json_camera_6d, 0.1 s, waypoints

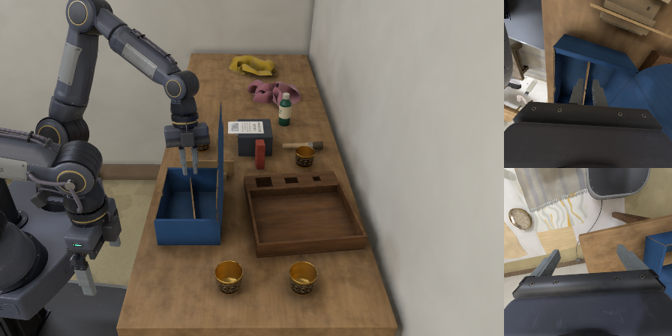R -283 181 807, -2 81 58, 11 -58 81, 110. L -165 4 1136, 4 94 35, 98 -11 19, 16. Base. Camera 772, 2 -81 -58
{"right": {"position": [-0.283, 0.181, 0.807], "rotation": [-0.993, -0.083, 0.078, 0.112, -0.576, 0.810], "gripper": 0.110}, "left": {"position": [-0.165, 0.004, 1.136], "rotation": [-0.214, -0.335, 0.918, 0.976, -0.112, 0.187], "gripper": 0.016}, "base": [0.000, 0.000, 0.000]}

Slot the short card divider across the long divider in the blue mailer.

{"right": {"position": [-0.283, 0.182, 0.807], "rotation": [-0.993, -0.082, 0.079, 0.112, -0.575, 0.810], "gripper": 0.110}, "left": {"position": [-0.170, -0.033, 1.175], "rotation": [-0.587, -0.243, 0.772, 0.797, -0.340, 0.500], "gripper": 0.022}, "base": [0.000, 0.000, 0.000]}
